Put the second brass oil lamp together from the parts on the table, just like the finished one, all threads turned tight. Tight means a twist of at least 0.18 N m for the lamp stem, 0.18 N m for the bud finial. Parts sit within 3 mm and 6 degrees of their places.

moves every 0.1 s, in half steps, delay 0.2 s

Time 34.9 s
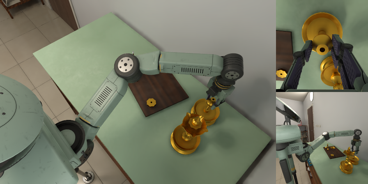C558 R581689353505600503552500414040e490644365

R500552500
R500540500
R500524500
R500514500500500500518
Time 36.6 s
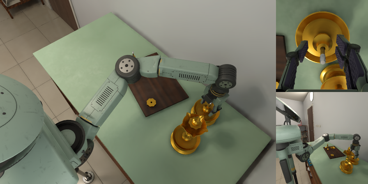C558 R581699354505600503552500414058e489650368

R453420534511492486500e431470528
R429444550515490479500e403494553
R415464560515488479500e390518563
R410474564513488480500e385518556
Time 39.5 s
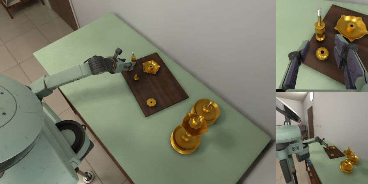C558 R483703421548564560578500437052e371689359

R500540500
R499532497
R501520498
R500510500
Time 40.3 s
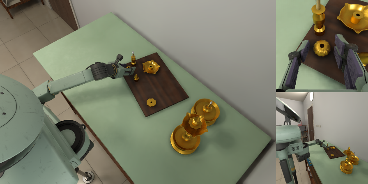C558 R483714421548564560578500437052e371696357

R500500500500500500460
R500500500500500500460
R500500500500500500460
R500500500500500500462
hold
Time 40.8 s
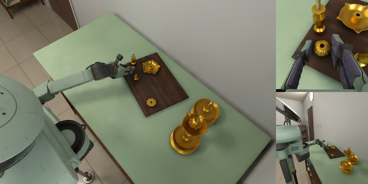C558 R483714421548564560578500437036e371696357

hold
hold
hold
hold
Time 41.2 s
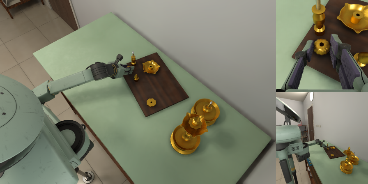C558 R483714421548564560578500437034e371696357

hold
hold
R503476495498502499500
R508452486498506499500
R523428474500514500500
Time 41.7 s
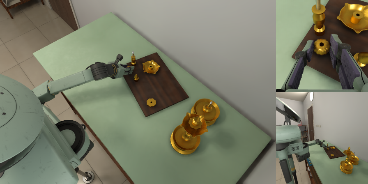C558 R483714421548564560578500437034e371696357

R540418466500520500500
R556416459500524500500
R566426454501524498500
R574434449501522498500
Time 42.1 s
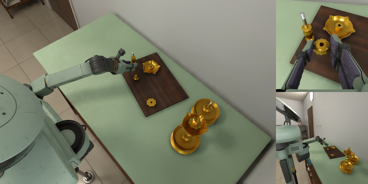C558 R489699416554565554571500430034e372688360

R578440447501522498500
R580448444500520500500
R582454440501520498500
R585462440501520498500
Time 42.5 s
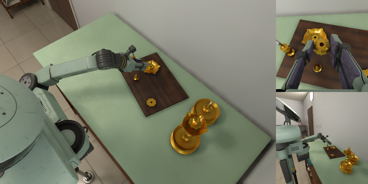C558 R505685405562565545559500419034e381679369

R587466439501522498500
R588470437500520500500
R587474436500520500500e574464532
R586480438501520498500e576466526
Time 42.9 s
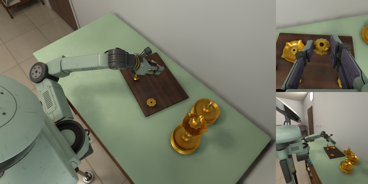C558 R522678393568565536547500411034e394671378

R588484437501520498500
R590486436500520500500
R591490434498520499500
R587496439499520497500
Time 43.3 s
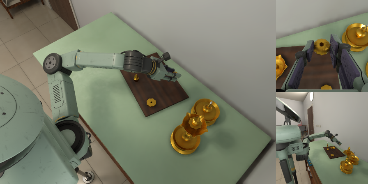C558 R541674380572565526534500406034e411663384

R588500437501522498500
R591506437501524498500
R587512439501526498500
R579520445500524500500
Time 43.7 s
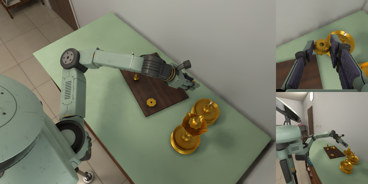C558 R559673367575565515519500402034e430660387

R567524452500522500500
R551526463
R535524474499504497500
R518516486
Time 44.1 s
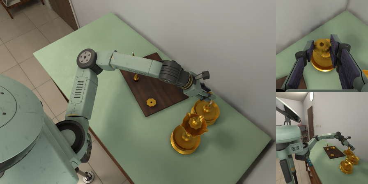C558 R575678356576565502503500400034e447662388

hold
hold
hold
hold
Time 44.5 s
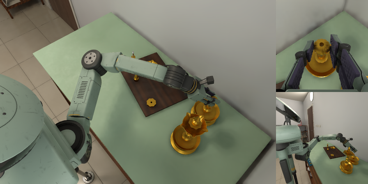C558 R579680353577564502503500400034e451663387

R500504500
R500508500
R500512500
R499512502
R499512502
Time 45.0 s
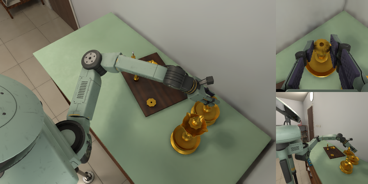C558 R579681353577564502503500400034e451664387

R500508500
hold
hold
hold
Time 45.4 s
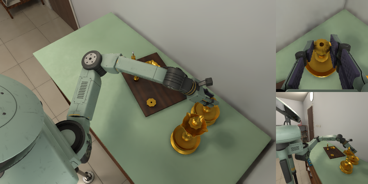C558 R579684353577564502503500400034e451665388

R497516501
R497532501
R500538500
R500532500
R500522500
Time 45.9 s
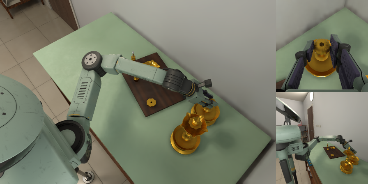C558 R578687353577564502503500400034e450667388

R500514500500500500518
R500506500
hold
hold
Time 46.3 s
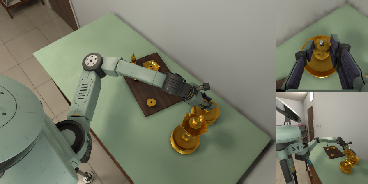C558 R579692353577564502503500400034e450669388

hold
hold
hold
hold
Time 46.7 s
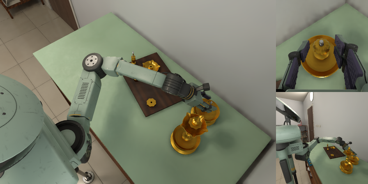C558 R578692353577564502503500400052e450669388

R496476502501498503500
R490454508500492504492
R472452525499474513500
R454468544495454523500
R433480567494442529500
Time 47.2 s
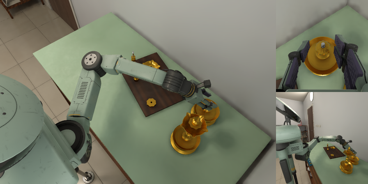C558 R577686354575566505507500400051e450666388

R418486579491438530500
R407490588488440528500
R404494591487444525500
R404498591486450522500
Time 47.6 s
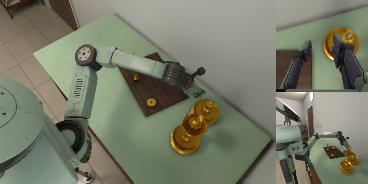C558 R562682368554580527545500411044e448652385

R402498592485450521500
R405498589482452517500
R405500589481452516500
R401502591482452514500
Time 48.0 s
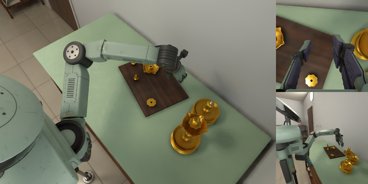C558 R543681387531589533574500432044e438647384

R402504590480454513500
R404506586479454511500
R405506589478450510500
R405508589474448507500
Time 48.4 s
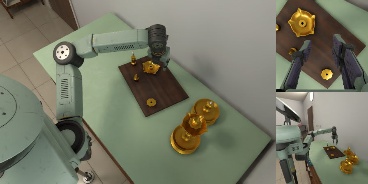C558 R523682405512596527592499460044e429645383

R407508586474446505500e482516503
R412512582472444504500
R423512570474446500500
R439514556483462501500
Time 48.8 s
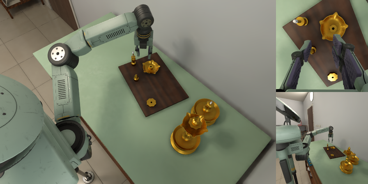C558 R503683422501599511600499497044e423647382

R456512541493482500500
R476508523
R490502508
hold
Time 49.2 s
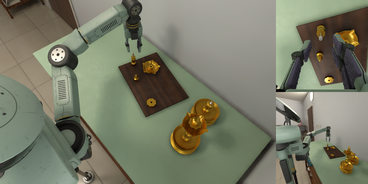C558 R492686433500600499598500520044e421650383

hold
R502524501
R502552501
R500570500
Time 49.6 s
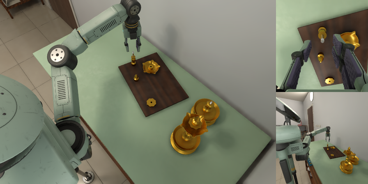C558 R491686433500600500598500520044e420650383

R501572498
R501570498
R500564500
R498548499
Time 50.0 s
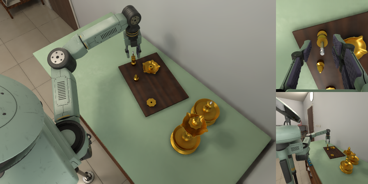C558 R491698433500600500598500520044e418656384

R500530500
hold
R500504500
hold
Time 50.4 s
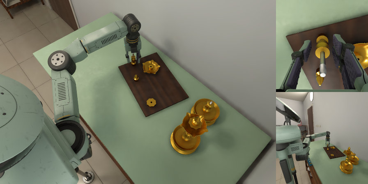C558 R491709433500600500598500520044e416661385

hold
R500500500500500500460
R500500500500500500460
R500500500500500500460
R500500500500500500463
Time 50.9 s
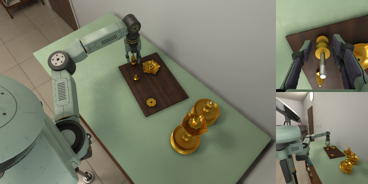C558 R491709433500600500598500520041e416662385

hold
hold
hold
hold
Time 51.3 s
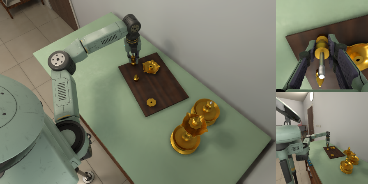C558 R491709433500600500598500520024e416662385

hold
hold
hold
hold
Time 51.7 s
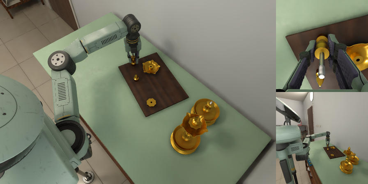C558 R491709433500600500598500519023e416662385

R509476494500496500500
R519452484500490500500
R541432464500482500500
R556430448500474500500
R570434437500474500500
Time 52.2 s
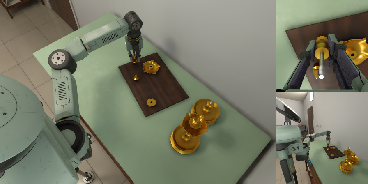C558 R494703431500600500597500524023e417659385

R574444433500476500500e552468499
R580452428500476500500
R581458426500476500500
R581464426498480499500
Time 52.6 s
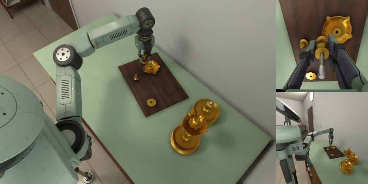C558 R508691418500600500591500542023e426651384

R583466427498480499500
R585468423500480500500
R581472426500480500500
R585474423500480500500
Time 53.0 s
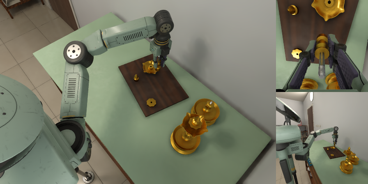C558 R525683403500600500583500555023e439645383

R584478425500480500500
R585480423501480498500
R586482422499480497500
R586482422499480497500e583494469
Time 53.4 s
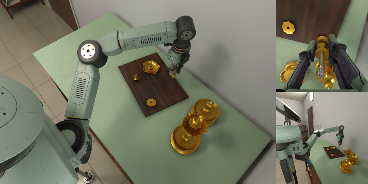C558 R543679387499600500575501567023e454640379

R585486423500480500500
R584490425500478500500
R584492425501476498500
R578496428501474498500
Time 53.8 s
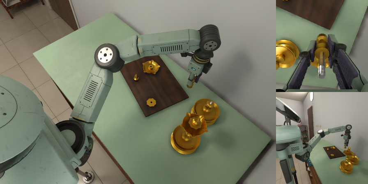C558 R561676371499600500564501577023e472638373

R572500434501474498500
R558504449501484498500
R543504461
R523502479
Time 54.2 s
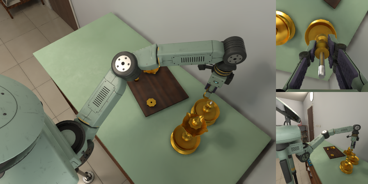C558 R577675357499600500549500587023e488638362

hold
hold
hold
R500500500
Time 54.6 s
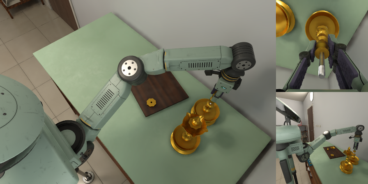C558 R581676353500600501548500588023e494639358

R502504501
R502508501
R500510500
R500510500
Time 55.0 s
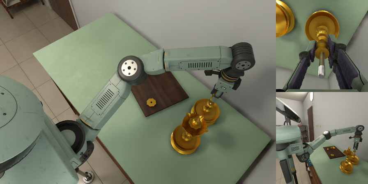C558 R581677354500600500548500588023e494639358

R500510500
R500510500
R499510502
R499508502
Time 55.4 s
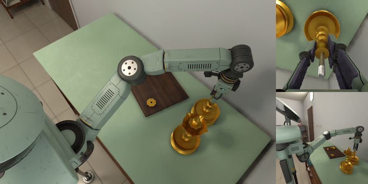C558 R581679353500600500548500587023e494640359

R499506502
R500498500
hold
hold
hold
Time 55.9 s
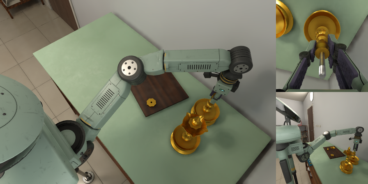C558 R581680353500600500549500587023e494640359

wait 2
R499498502500544500500
R499500502500590500500
R499500502500614500500
R499500502500612500500
R499500502500616500500
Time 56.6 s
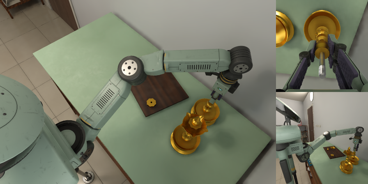C558 R581680353500600500573500569023e494641360

R500500500500614500500
R500500500500616500500
R502500501500614500500
R502500501500614500500
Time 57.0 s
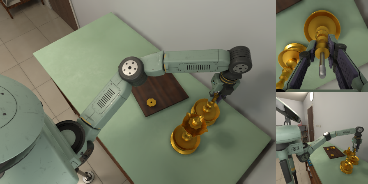C558 R581680353500600500600500494023e494644361

R502500501500616500500
R502500501500614500500
R502500501500614500500
R502500501500616500500
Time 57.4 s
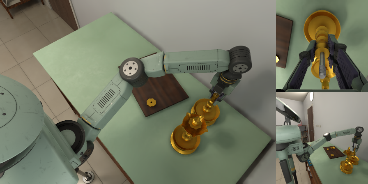C558 R581680353500600500564500423023e495646361

R502500501500616500500
R500500500500614500500
R501500498500614500500
R501500498500616500500
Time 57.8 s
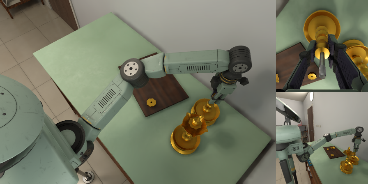C558 R581681354500600500487500401023e496648362

R501500498500614500500
R501500498500616500500
R501500498500614500500
R500500500500616500500
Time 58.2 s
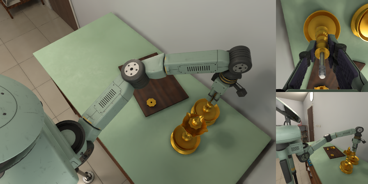C558 R581681354500600500419500441023e496650362

R500500500500614500500
R498500499500614500500e494494501
R498500499500614500500
R498500499500614500500
